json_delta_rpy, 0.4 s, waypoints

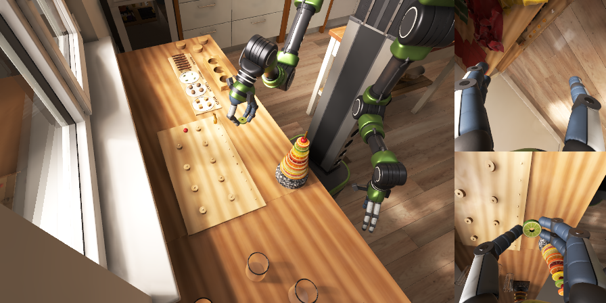R 582 25 1020, 0 6 -100, -100 -7 0, 24, tips 0 -20 146, 12 22 147, -12 22 147. L 289 477 717, 31 34 -89, -76 -47 -45, 126, tips 0 75 145, 12 -74 147, -12 -74 147. Base. Camera 956 523 1640, -33 -52 -79, -84 54 0

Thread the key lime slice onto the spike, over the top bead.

{"right": {"position": {"x": -47.3, "y": 97.7, "z": 56.9}, "rotation": {"roll": 0.2, "pitch": 0.3, "yaw": 11.3}, "grip": 0.08, "thumb": {"thumb_x": 0.0, "thumb_y": 4.0, "thumb_z": -1.2}, "index": {"index_x": 0.0, "index_y": -2.8, "index_z": -0.8}, "middle": {"middle_x": 0.0, "middle_y": -2.7, "middle_z": -0.7}}, "left": {"position": {"x": -0.1, "y": 0.1, "z": 0.0}}, "base": {"forward": -0.2, "left": 0.0, "turn_left": 0.0}}
